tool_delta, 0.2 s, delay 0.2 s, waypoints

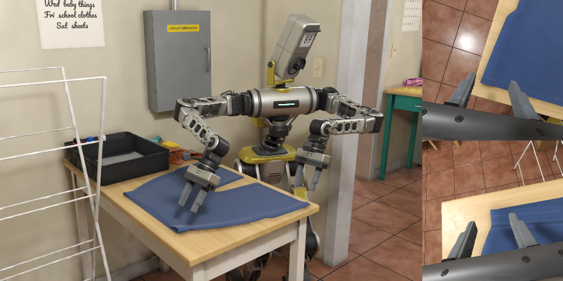R -79 546 1149, -45 81 -37, -63 0 77, 55. L 324 551 1314, -28 93 -25, -67 0 74, 55. Base. Camera 631, 0 28 96, 100 1 0

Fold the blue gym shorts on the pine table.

R493503540500501499496 L497502537500500499498
